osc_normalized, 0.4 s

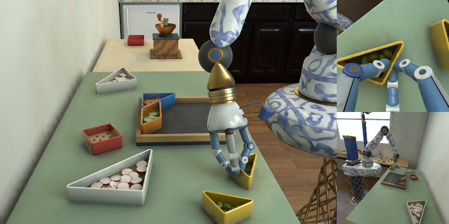R 369 246 32, -17 38 -91, 93 38 -1, 1, tips 0 -13 146, 5 3 146, -5 3 146. Base. Camera 553 842 459, -5 -90 -43, -100 6 1

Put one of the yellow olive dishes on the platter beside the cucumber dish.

[0.004, 0.002, 0.012, 0.000, 0.000, 0.000, 0.52, 0.000, 0.032, -0.024, -0.031, -0.020, -0.045, 0.032, -0.021, -0.046, 0.000, 0.000, 0.000]
